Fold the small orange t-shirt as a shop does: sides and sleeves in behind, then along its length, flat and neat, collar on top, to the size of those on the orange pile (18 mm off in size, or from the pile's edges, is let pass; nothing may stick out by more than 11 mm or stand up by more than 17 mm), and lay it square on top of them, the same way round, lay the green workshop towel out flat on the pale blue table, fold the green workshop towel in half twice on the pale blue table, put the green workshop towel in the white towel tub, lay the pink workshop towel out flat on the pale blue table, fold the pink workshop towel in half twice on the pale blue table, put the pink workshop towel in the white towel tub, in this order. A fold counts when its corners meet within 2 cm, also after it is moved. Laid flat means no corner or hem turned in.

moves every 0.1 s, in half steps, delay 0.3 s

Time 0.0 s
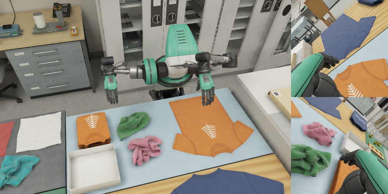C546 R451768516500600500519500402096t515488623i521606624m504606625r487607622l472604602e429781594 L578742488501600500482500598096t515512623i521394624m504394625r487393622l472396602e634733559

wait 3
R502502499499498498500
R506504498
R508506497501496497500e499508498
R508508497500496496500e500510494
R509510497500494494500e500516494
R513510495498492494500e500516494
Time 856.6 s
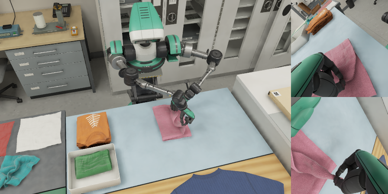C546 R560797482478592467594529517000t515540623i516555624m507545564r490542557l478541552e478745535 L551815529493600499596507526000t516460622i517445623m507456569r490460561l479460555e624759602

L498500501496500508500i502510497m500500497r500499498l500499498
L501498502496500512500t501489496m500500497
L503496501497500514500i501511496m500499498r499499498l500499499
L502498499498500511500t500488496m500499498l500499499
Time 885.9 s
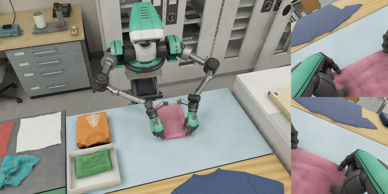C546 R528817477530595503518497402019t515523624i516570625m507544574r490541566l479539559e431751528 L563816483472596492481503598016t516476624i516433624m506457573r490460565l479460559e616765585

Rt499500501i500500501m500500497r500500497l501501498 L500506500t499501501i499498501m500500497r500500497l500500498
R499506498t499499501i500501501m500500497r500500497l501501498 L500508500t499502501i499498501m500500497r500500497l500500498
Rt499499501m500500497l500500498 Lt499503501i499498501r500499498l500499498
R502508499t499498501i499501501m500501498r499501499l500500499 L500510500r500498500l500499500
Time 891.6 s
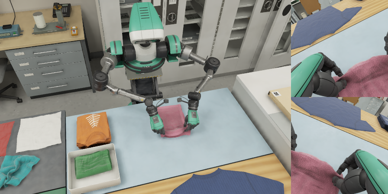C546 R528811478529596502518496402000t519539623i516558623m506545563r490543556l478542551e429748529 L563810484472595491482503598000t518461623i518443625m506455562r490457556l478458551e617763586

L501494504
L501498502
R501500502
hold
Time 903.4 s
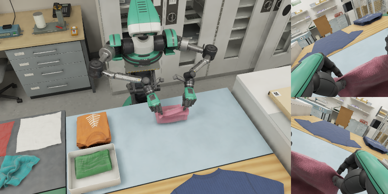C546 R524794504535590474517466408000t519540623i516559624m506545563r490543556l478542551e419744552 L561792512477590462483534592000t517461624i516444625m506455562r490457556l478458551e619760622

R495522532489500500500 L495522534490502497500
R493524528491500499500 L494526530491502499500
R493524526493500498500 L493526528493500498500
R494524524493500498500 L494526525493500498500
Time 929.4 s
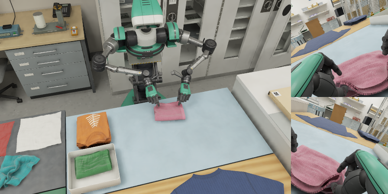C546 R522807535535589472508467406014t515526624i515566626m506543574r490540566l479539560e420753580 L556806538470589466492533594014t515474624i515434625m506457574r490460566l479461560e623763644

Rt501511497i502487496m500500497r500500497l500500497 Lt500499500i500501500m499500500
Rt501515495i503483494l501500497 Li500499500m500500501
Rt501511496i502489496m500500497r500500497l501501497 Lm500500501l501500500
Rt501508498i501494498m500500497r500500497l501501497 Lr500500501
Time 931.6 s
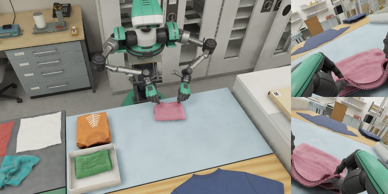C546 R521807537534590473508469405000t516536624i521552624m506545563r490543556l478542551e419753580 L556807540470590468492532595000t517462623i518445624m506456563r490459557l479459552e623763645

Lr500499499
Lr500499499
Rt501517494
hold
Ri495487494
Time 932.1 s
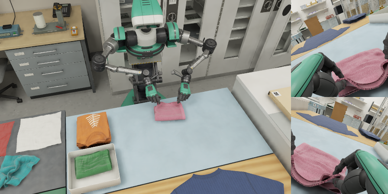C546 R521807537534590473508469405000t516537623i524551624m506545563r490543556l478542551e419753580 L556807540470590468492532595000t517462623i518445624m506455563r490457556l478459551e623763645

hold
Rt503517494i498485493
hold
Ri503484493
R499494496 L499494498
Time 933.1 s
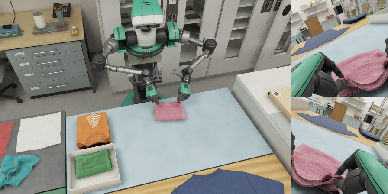C546 R521805536535590473508468405000t511537624i517551625m506545563r490543556l478542551e419752580 L557805539470590468492532595000t517462623i518445624m506455563r490457556l478459551e623763644

R498466467500500500500 L503466467
R498468465i502483492 L502468465502500499500
R497470463503500501500 L503470463
R499470462504500500500 L503472461504500500500
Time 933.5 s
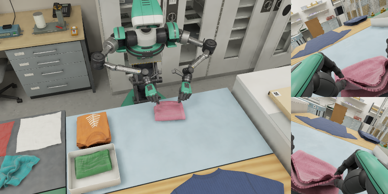C546 R521799530535590473508468406000t512537624i519551625m506545563r490543556l478542551e418748580 L557798533470589467492532594000t517462623i518445624m506455563r490457556l478459551e622761640

R500472460e508484497 L504474458
R499476458504500499500e512482498 L504476458504500500500e486484467
R499482456 L504480458
R500486455504500500500 L505482456503498501500
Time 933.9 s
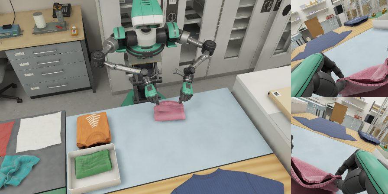C546 R521793522535590475508470405000t511537624i517551625m506545563r490543556l478542551e419745580 L558793525470590469492530595000t517462623i518445624m506455563r490457556l478459551e619760634

R501492457 L503490456504498500500
R500492455504500500500 L505490456
R502494454 L505492456504500499500
R502494452504500499500 L504492454
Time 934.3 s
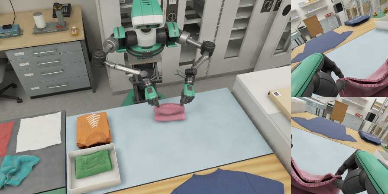C546 R521791513535591478509473404000t511537624i517551625m506545563r490543556l478542551e422744579 L558790516470591472492527596000t517462623i518445624m506455563r490457556l478459551e615758627

R501496457e525494493 L503492456503500501500
R500498460503500501500e525494493 L504494460503500501500
R501498468503500501500 L503496467
R502498476 L502498476502500499500
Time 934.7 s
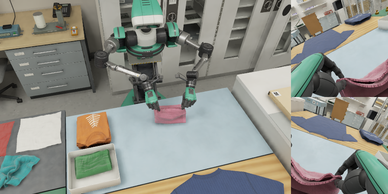C546 R521790504535592480509476403000t511537624i517551625m506545563r490543556l478542551e427744578 L559789507470592474492525597000t517462623i518445624m506455563r490457556l478459551e610757620

R501496485t506520493 L501498487
R500498496 L500498496
hold
hold
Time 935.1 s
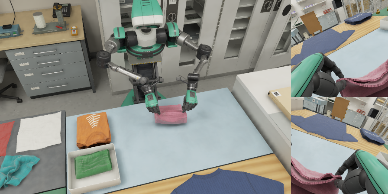C546 R521790498535592481509477403000t511537624i517551625m506545563r490543556l478542551e430743577 L560788502469592476492523597000t517462623i518445624m506455563r490457556l478459551e606757616

hold
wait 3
R498502507498500501500 L500504506497500499500
R499506513496502500500 L500508513496500500500
R498512522491502499500 L499516520491500499500e519504523
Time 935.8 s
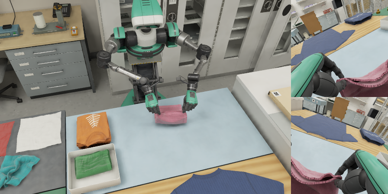C546 R521790498535592481509477403000t511537624i517551625m506545563r490543556l478542551e430743577 L560788502470592476492523597000t517462623i518445624m506455563r490457556l478459551e606757616

R497514527487500500500 L497518527489500500500
R497520531485500501500 L497522531487500499500
R496524536485502499500 L496524536485500499500
R497524537484502497500 L496526536482500498500
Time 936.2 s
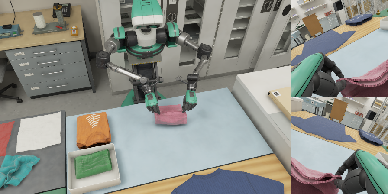C546 R521792502535591476508472404000t511537624i517551625m506545563r490543556l478542551e427744578 L559791505470591471492528596000t517462623i518445624m506455563r490457556l478459551e609758620

R496522536482500498500 L497526537482500498500
R496524536480500499500 L497526537482500498500
R497526537480500499500e485522506 L497526537480500499500
R497526537480500499500 L497526537480502499500
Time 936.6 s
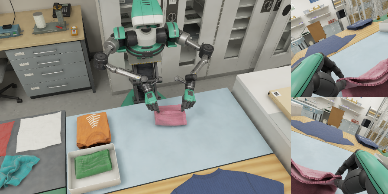C546 R520796508535587466507461408000t511537624i517552625m506545563r490543556l478542551e423749579 L559796512471587460492539592000t517462623i518445624m506455563r490457556l478459551e614763627

R496524536480500499500 L497526537480502499500i501516493
R497526537480500499500 L497524537480500499500
R497524537480500499500 L495524538480500499500
R495524538480500499500 L495524538480500497500
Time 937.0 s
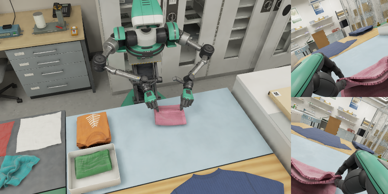C546 R519801515536581454507449414000t511537624i517552625m506545563r490543556l478542551e420754580 L558800519472581449493551586000t516461623i517445624m506455563r490457556l478459551e618770635

R495524538480500499500 L497524537480500497500
R496524540480500499500e501526504 L496522540478500498500t501484494
R497522539478500499500e505524502 L496520540478502498500
R497520539478500498500i504481492e505526502 L496522540480502497500e494536547
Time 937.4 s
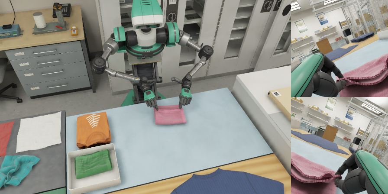C546 R519806523537574444506437422000t511538624i517552625m506545563r490543556l478542551e418761582 L558805526473574438493563578000t516461623i516445624m507455563r490457556l478459551e618778644

R497520539480500497500 L497522537480500499500e491534546
R497518537482500498500 L494520536480500499500e488534543
R497518533483500500500 L495516534482500498500e487534541
R499512526487500499500t506520492 L497512527487500499500e490526531
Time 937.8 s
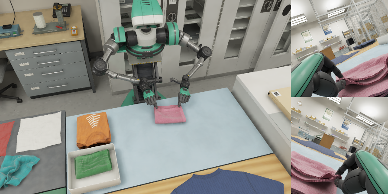C546 R518809530538564433505427432000t511537624i517552625m506545563r490543556l478542551e419766582 L557809533473565429494573568000t516461623i516444624m507455563r490457556l478459551e617786654

R501510519491500499500 L498510518491500499500
R500502511 L497504510
L500500504497500499500
hold
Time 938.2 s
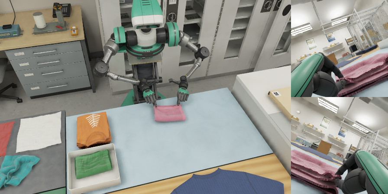C546 R518812535538557428505421439000t511537624i517552625m506545563r490543556l478542551e420770583 L557811539474558423495579561000t516461623i516444624m507455563r490457556l478459551e615791660

L500500500
hold
R500500500498500501500
R501502502 L499500503498500501500
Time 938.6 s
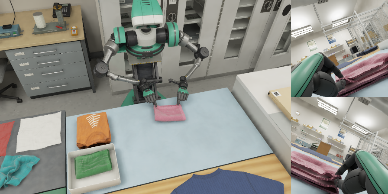C546 R518812536538557428505420440000t511537624i517551625m506545563r490543556l478542551e420770583 L557811539474557422495580560000t516461623i516444624m507455563r490457556l478459551e615791661

R500502504496500500500 L500500504496500501500
R498502507496500500500 L499502509496500500500
R499504509496500500500 L499502509496500500500
R500504511496500500500 L499502509494500500500
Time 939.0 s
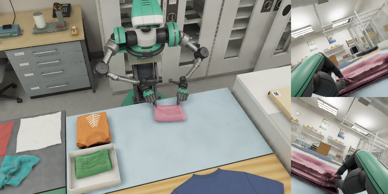C546 R518812536538556427505419441000t511537624i517551625m506545563r490543556l478542551e420771583 L556812540474556421495581559000t516461623i516444624m507455563r490457556l478459551e615792661

R499504509496500500500 L498502507
R500502506496500500500 L498502507496500500500
hold
R499500503
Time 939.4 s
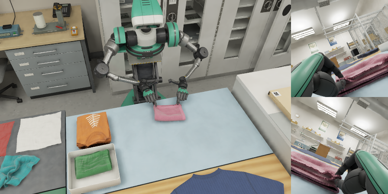C546 R518813538538554425505418443000t511537624i517552625m506545563r490543556l478542551e420772583 L556812541474553420495582556000t516461623i516444624m507455563r490457556l478459551e614793663

L500500500
hold
hold
R500498500t505519494i503483493m500500501r500500501 L501498502
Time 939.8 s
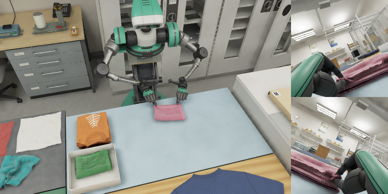C546 R517813538539553424505417444000t511537624i517552625m506545563r490543556l478542551e421773583 L556812542474552419495583555000t516461623i516444624m507455563r490457556l478459551e614793664

Rt505511497i502492496m500498503r500498503l501498502
R501494497t504501500i499503500m500500507r500499505l501498506 L500496500t500489496i502512495m500500502r500501502l500501501
R501494497t503500500i498505500m500499510r500499505l501498508 L499494498t499500500i500502499m500501504r500502507l501502505
R499494498t504493501i498509500l500499506 L499494498t499507501i499495501m500501509r500502506
R499494498t504497500i499505499m500500502r500500502l500499502 L499494498t499507501i499494501m500501505l500501503
Rt502494500i499508499m500500501r500500502l500500501 L499496498502502499500t499509501i499493501r500500502l500500502
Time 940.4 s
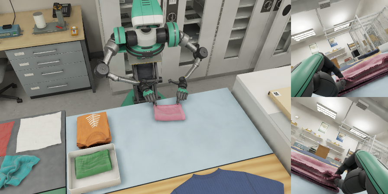C546 R518813538539553424504417444000t512537624i517555626m506544568r490542560l479540555e421772583 L556812542474553419495583555000t516461623i516444625m507455564r490458557l478459552e614793664

Rt500497500i499504500r500500502 L500496500t500504501i500496500m500500502r500500502
R500498500i500502501r500500502 Li500499500r500500502l500500502
Lm500500502r500500502
Ri500499500r500499501 Lm500500502r500500502l500500502
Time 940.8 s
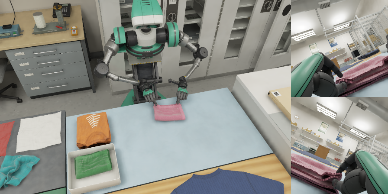C546 R518812538539553424504417444007t516531624i515563625m507543574r490541563l479539559e420772583 L556811541474553419496583556008t515470624i515437626m507456570r490460563l478461557e614793663

Rr500499501
Lm499500502l501500501
R499500503t500499500i500502500 Lt500501500i500499500
R500500504 L501498502
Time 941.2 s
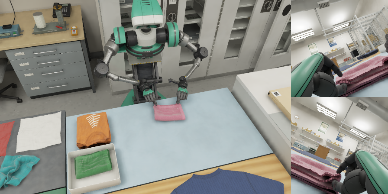C546 R518811538539553424504417444008t515530625i515563625m507543574r490540566l479539560e420772583 L556811541474553420496583556008t515470625i515437626m507457573r490460566l478461559e614793663

R499500509503500501500t500496500i500504500 L500498506503498501500t500504500i500496500
R498498511504498500500 L500496511
R497496514506498500500t500495500i500504500 L499496513504498500500t500504500i499496500
R497494516509500501500t500496500i500504500e496490500 L499492515506500500500t500504500i499496500
R500494517509500501500t500496500i500504500e497488499 L499492515511500500500
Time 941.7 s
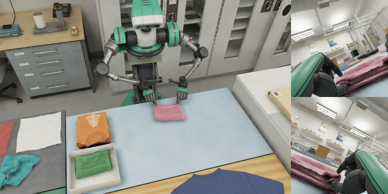C546 R518812539538554425505418443012t515527625i515566625m507543574r490540566l479539560e420772584 L556811542474554420495582557012t515473625i516434626m506456575r490460566l479461559e615792664

R499492515509500501500t500496500i500504500 L499492515511500500500t500504500i500496500
R499494513509500501500t500496500i500503500 L499494513509500501500
R499494509507500502500 L499494509507500502500t500503500i500497500
R500496504504500500500t500499500 L500496506i500498500
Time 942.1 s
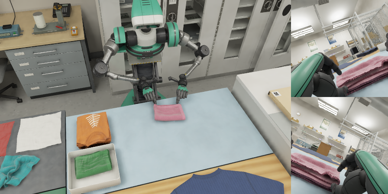C546 R517811542539558428505421439020t515523625i516571625m507543574r490540566l479539560e418770584 L556810545474558423495579561018t515477625i515430626m506456575r490460566l479461559e617787665

hold
R501498502
hold
hold
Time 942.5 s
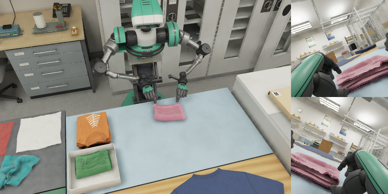C546 R517810544538561431506424436024t515520625i516573625m506543574r490540566l479539560e418769584 L556809547474561425494576564023t515480625i515427626m506456575r490460566l479461559e619785665

R500500500504500500500t500499500i499501500 L500498500504500500500t500501500i499499500
R500498500509500501500t500498500i499502500 L499498498511500500500t500502500
R502496499515500501500i500502500 L499496498515500501500i500498500
R501498497520500503500t500498500i500502500 L501496497519500499500
R500498496525502504500t500498500i500502500 L503496497523498500500t500503500i500497500
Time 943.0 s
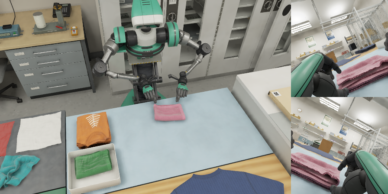C546 R517810544538563432506425434025t515519625i515574625m506543574r490540566l479539560e417769584 L556809547474562426494575566024t515480625i515426626m506457575r490460566l479461559e619784664

R502496495527502503500t500498500i500502500 L502496495526498501500t501502500i500499500
R502496493527502503500t500497500i500503500e496476495 L502498493528498500500t501503500i500497500
R502496493527500503500 L502498493528500500500i500499500
R501496491527500503500t500497500i500503500 L501496491528500500500t500503500i500497500
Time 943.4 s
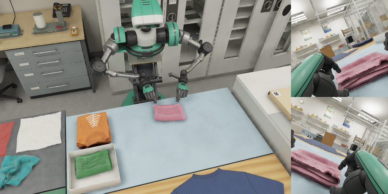C546 R517810543537572441506435424028t515517625i515577625m506543574r490540566l479539560e416767584 L556809546474572436493565575028t515483625i515423626m506457575r490460566l479461559e622779660

R502498493527500503500 L503498490529500502500
R503498490527500505500t500497500i500503500 L501498491529498502500t500503500i500497500
R503500490527500505500 L501500491529498502500
R502500489527500503500t500498500i500502500e504478494 L500500489528500500500t500503500i500497500
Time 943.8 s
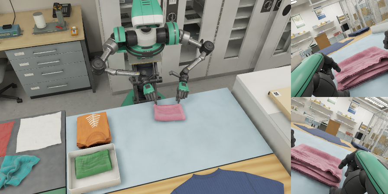C546 R518810542535583456507450413033t515514625i515580625m506543574r490540566l479539560e415762583 L556809545474583450493550586032t515486625i515421626m506457575r490460566l479461559e623774655

R501500487527502503500 L502502489528500500500t500501500i500499500
R501504487527502503500 L501506487526500501500
R501508487524500502500 L501510485522500502500
R500510487517500500500 L501510487518500502500
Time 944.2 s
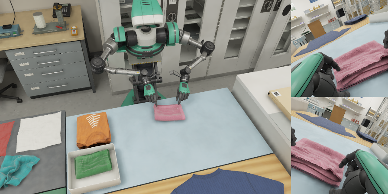C546 R518811541532590472508467406037t514511625i515582625m506543574r490540566l479539560e416758582 L557810544473591467493532594037t515489625i515418626m506457575r490460566l479461559e622772649

R500508489513500500500 L501508491513500501500
R500504496
L499502498
R500500500 L500500500
